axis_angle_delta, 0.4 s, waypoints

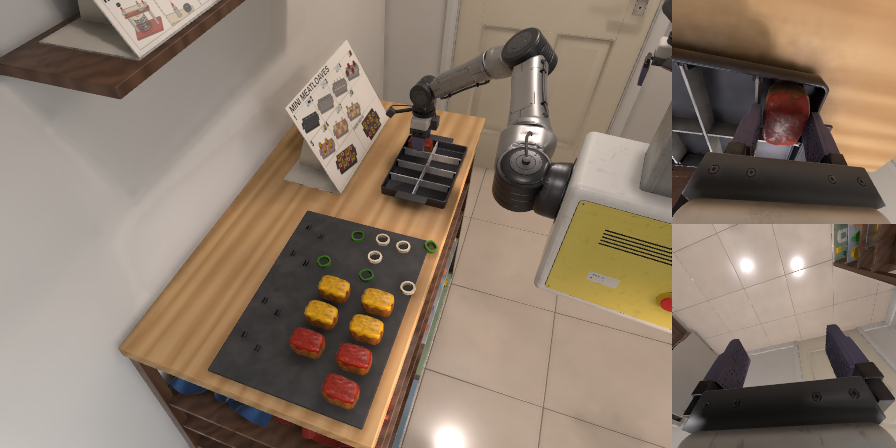R 598 5 300, 0 0 -100, 0 100 0, 94. L 452 582 43, 0 0 -100, 100 8 0, 52. Base. Camera -783 178 992, 60 36 -72, 47 -88 -5

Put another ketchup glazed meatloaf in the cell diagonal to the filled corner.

left position: -0.1 0.0 1.5; rotation: 0.54 -0.49 -0.69 0.1; gripper: 6.3
base: 0.0 0.0 0.0
